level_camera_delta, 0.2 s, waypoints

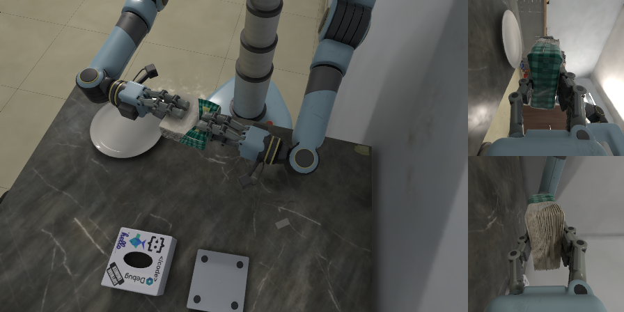R -93 507 338, 93 0 -36, 1 -100 3, 38. L -44 511 315, -94 -1 35, 2 -100 3, 33. Camera 1400, 4 90 43, 100 -5 0

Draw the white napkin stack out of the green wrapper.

R508498497500500500496 L496500502500500500492
